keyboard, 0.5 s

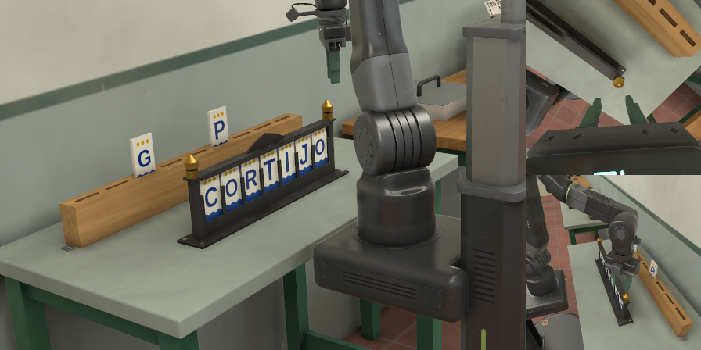R 132 429 1966, 0 100 0, -5 0 100, 44. Base. Camera 671, -2 32 95, 100 7 0

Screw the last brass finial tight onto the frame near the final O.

> d15 r13 s13
